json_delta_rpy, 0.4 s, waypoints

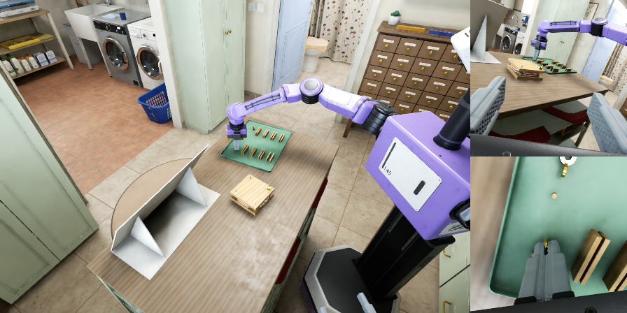R 568 -533 26, -1 1 -100, -99 14 1, 2. L 467 284 162, 8 -100 6, -99 -7 13, 94. Base. Camera 771 449 868, -14 -73 -67, -98 20 -1

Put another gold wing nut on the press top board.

{"right": {"position": {"x": -1.3, "y": 19.7, "z": 51.8}, "rotation": {"roll": 0.0, "pitch": -0.1, "yaw": 14.8}, "grip": 0.00}, "left": {"position": {"x": -0.1, "y": 0.3, "z": -0.1}}}
